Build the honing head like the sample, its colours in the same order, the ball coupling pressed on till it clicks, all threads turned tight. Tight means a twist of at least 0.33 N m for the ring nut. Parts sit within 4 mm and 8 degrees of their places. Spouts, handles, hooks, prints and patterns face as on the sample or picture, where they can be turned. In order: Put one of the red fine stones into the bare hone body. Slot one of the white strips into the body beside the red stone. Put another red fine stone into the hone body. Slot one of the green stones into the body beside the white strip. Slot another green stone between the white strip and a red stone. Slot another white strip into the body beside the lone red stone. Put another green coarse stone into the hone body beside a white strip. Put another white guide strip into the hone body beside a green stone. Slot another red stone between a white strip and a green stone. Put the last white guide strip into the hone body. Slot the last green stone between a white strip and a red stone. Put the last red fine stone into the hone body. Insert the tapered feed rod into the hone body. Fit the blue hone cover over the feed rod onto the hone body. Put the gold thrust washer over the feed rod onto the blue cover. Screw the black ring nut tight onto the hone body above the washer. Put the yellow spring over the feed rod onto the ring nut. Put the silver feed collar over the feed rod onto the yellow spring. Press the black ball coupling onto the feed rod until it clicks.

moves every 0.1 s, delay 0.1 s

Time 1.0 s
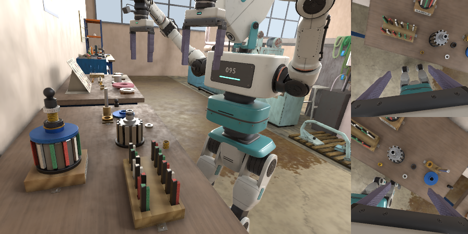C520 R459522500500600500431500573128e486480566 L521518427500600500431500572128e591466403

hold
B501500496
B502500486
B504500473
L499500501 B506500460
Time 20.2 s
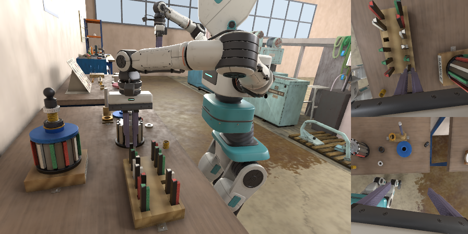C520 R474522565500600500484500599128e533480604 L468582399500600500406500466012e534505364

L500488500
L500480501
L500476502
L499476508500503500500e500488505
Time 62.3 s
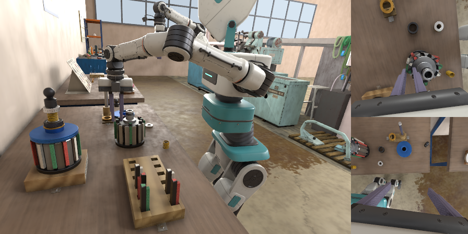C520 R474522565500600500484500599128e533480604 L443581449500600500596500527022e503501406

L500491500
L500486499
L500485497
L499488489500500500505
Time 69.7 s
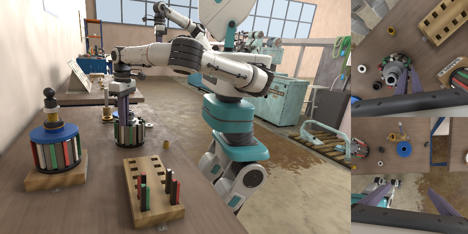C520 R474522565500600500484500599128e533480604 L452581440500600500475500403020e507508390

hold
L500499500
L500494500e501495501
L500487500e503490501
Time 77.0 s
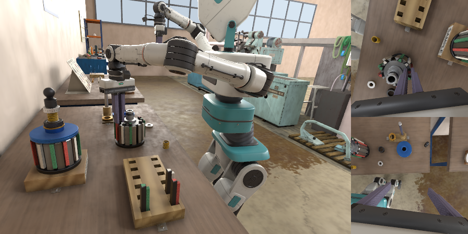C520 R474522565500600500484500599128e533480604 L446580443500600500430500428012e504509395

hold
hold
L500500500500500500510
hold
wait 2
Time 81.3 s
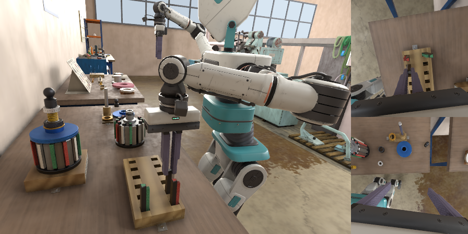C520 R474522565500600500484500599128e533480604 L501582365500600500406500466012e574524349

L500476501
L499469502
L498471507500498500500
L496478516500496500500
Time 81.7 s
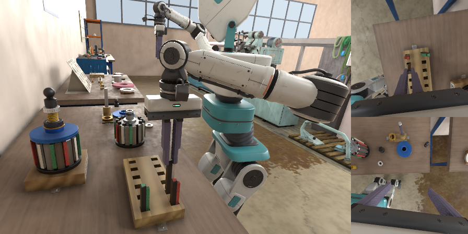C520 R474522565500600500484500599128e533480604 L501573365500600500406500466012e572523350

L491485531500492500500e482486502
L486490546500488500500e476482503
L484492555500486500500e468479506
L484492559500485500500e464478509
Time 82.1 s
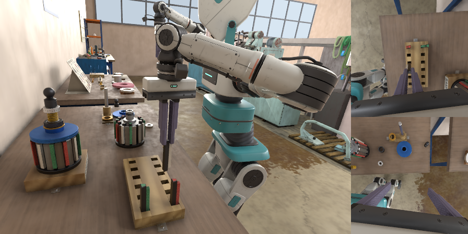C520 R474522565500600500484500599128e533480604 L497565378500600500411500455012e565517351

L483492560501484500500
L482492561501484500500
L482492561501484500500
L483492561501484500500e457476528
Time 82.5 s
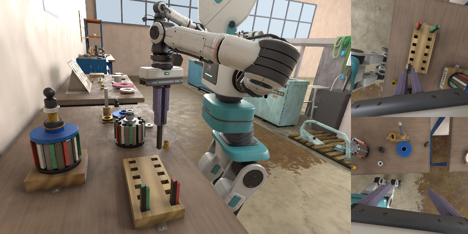C520 R474522565500600500484500599128e533480604 L490562404500600499424500435012e547507357

L482492561501484501500e459475533
L481492561501483501500e460478537
L479492560501483501500e461481542
L474492558501484501500e463484546
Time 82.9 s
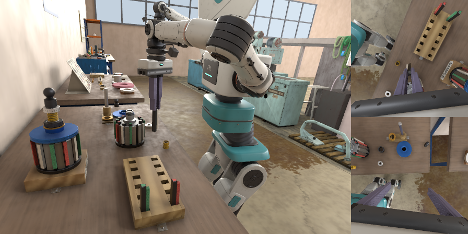C520 R474522565500600500484500599128e533480604 L483558431501600499442500418012e528496372

L467491553501485501500e466488549
L462492548501485500500e470492550
L461494538501487501500
L465496529500490501500
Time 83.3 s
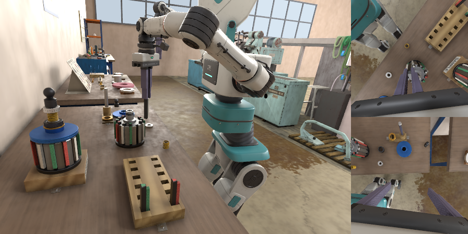C520 R474522565500600500484500599128e533480604 L470555455501600500463500407012e513491394

L474499519500492501500
L483502511500495501500
L491505504
L497506500
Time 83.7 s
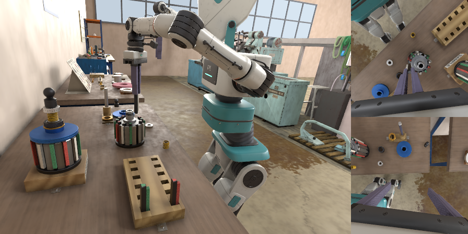C520 R474522565500600500484500599128e533480604 L459554465501600499475500403012e507491408

hold
hold
L499500500
hold
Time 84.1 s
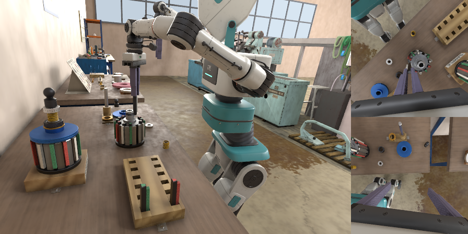C520 R474522565500600500484500599128e533480604 L458556465500600500475500403012e506492408

hold
L500504500
L500509500
L500512500
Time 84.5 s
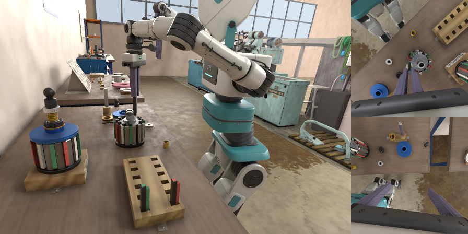C520 R474522565500600500484500599128e533480604 L458558465500600500475500403012e506493408

L500513500
L500517500
L500523499
L500530499
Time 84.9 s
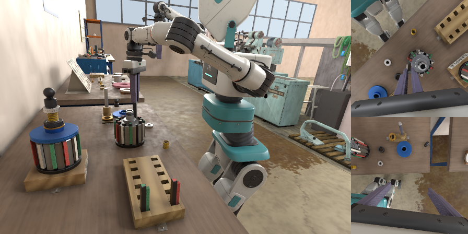C520 R474522565500600500484500599128e533480604 L458565465500600500475500403012e505495407

L500532500
L500529500
L500522500
L500514500
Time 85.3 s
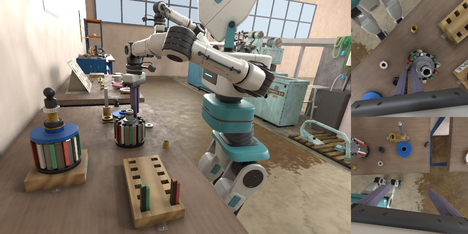C520 R474522565500600500484500599128e533480604 L458578465500600500475500403012e503501406

L500508500
L500503500
hold
L500500500
hold
L500500500500500500510
hold
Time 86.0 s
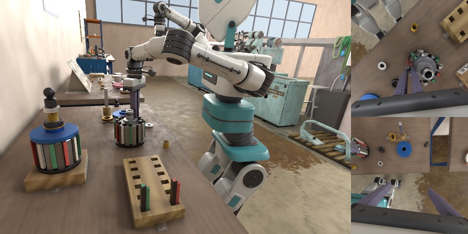C520 R474522565500600500484500599128e533480604 L458581465500600500475500403012e502503405

hold
hold
L500499500
L500494500
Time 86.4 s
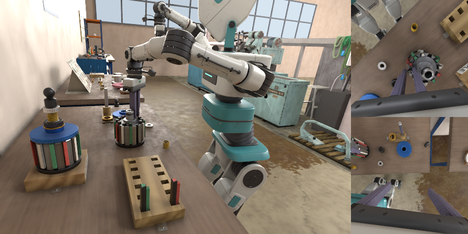C520 R474522565500600500484500599128e533480604 L458581465500600500475500403022e502503405

L500486500
L500473500
L500463500
L501461497
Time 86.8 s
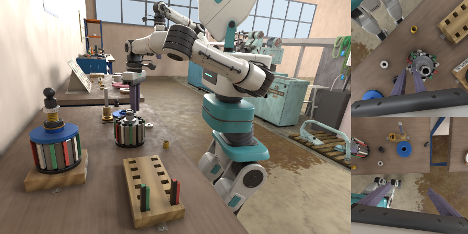C520 R474522565500600500484500599128e533480604 L458572465500600500475500403022e503500406

L503465491500502500505
L506473478500505500500e513487483
L509483464500508500500e516492471
L512495451500512500500e520500460
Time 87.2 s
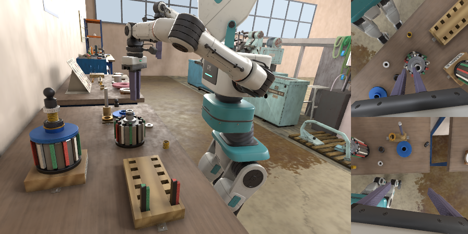C520 R474522565500600500484500599128e533480604 L460558458500600500470500405022e507494402

L515503443500514499500e524507454
L516507440500514499500e528511453
L516508440500514500500e530512456
L516509440499515500500e532514460
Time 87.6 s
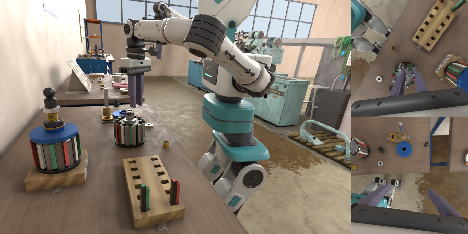C520 R474522565500600500484500599128e533480604 L466560433500600501451500413027e518496382

L516509439499515499500e533515465
L516509440500514499500e534515469
L516508440500514500500
L516508440499515500500
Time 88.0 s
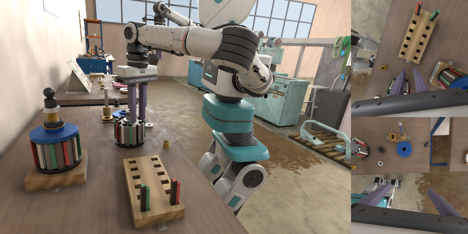C520 R474522565500600500484500599128e533480604 L472564406500600501433500426027e533503365

L516508440499515499500
L515508439499514499500
L515508439499514500500
L516508440499515500500
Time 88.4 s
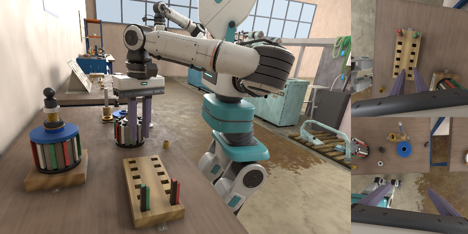C520 R474522565500600500484500599128e533480604 L479567379500600501418500443027e548511355

L515508442499515500500e524508493
L513508449499513500500
L511508457499510500500
L508512470499507499500
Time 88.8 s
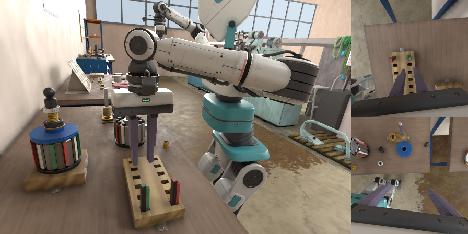C520 R474522565500600500484500599128e533480604 L485571352500600501408500462027e560516351

L504516483499505500500
L501522493
L500524498500500500481
L500517500
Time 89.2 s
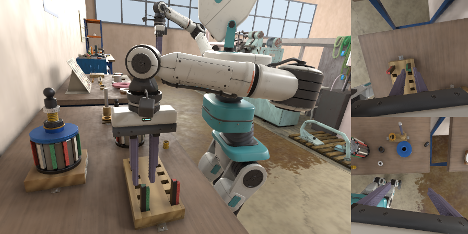C520 R474522565500600500484500599128e533480604 L487579348500600500406500466027e561518351

L500508500
hold
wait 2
L500502500500500500495
hold
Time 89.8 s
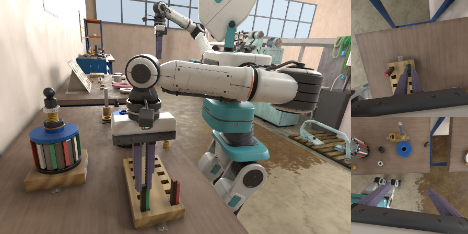C520 R474522565500600500484500599128e533480604 L486582348500600500406500466012e561519351

hold
L500495500
L500488500
L500480501
L499476503
L497479509500497500500
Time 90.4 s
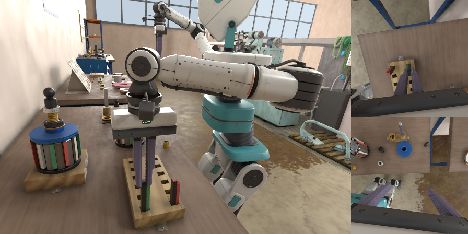C520 R474522565500600500484500599128e533480604 L487577348500600500406500466012e561519351

L494484518500493499500
L489486532500488500500
L486485544500484500500e484487505
L484483552500482500500e478482508
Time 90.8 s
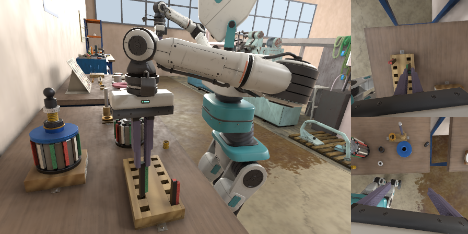C520 R474522565500600500484500599128e533480604 L484570356500600500410500456012e558516352

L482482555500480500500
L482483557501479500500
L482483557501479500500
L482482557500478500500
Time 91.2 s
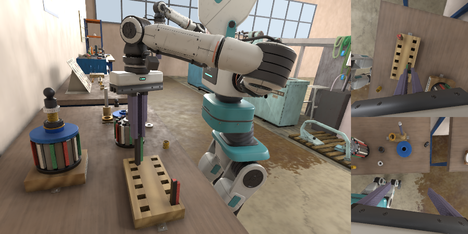C520 R474522565500600500484500599128e533480604 L477562380500600500427500432012e547508356

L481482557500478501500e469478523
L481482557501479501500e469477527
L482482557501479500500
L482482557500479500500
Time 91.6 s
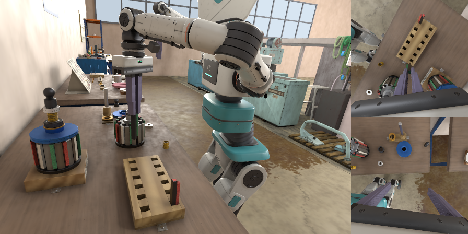C520 R474522565500600500484500599128e533480604 L469554406500600500453500412012e532499367

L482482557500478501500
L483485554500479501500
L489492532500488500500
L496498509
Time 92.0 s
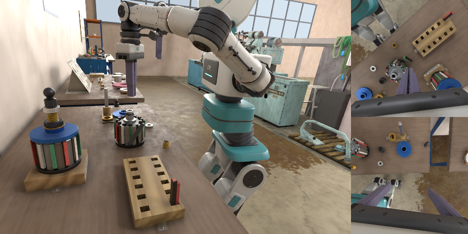C520 R474522565500600500484500599128e533480604 L462547431500600500484500401004e519491384

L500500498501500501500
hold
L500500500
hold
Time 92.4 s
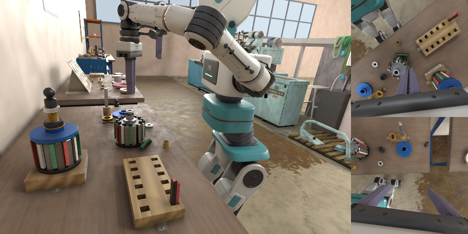C520 R474522565500600500484500599128e533480604 L461546433500600500487500401004e518491386

L500500500500500500515
L502502501500497502500
L503505504500492504500
L506510507500485509500
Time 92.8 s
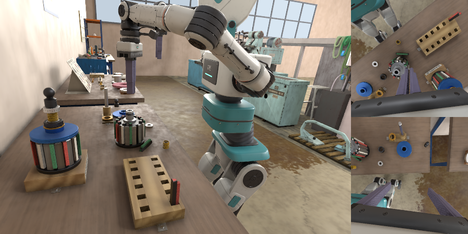C520 R474522565500600500484500599128e533480604 L461546434499600500488500401014e518491385

L509514511499478514500
L512518513497472518500e516483497
L513520514495468519500e511476510
L516521514493466519500
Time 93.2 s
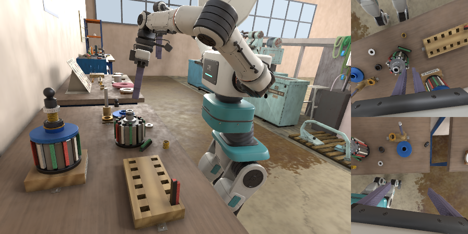C520 R474522565500600500484500599128e533480604 L465553438479598494520499402019e524487382

L517521513490465519500
L518521512488464518500
L520524512485463516500
L521529512483463514500
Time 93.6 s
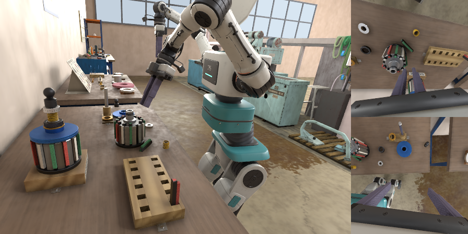C520 R474522565500600500484500599128e533480604 L473562443462586465567499426019e520476401

L517533510485470510500
L511535508489480506500
L505537506494488503500
L501538504497493501500e481535517
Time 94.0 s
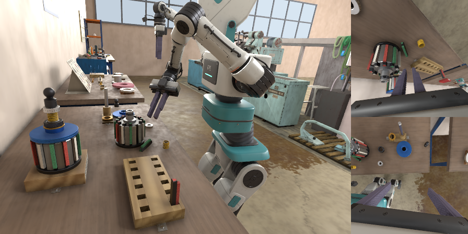C520 R474522565500600500484500599128e533480604 L480576448473568432593500462019e509483435

L498536503e480538503
L496532502e486530501
L496522501e492519500
L498512501e495513498
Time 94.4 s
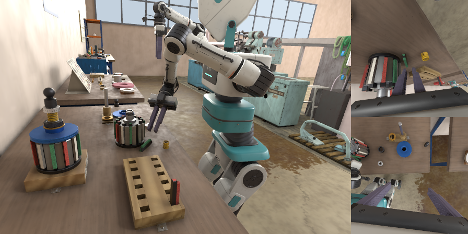C520 R474522565500600500484500599128e533480604 L479592449477566428595499468019e502498441

L499505501e497507497
hold
hold
hold
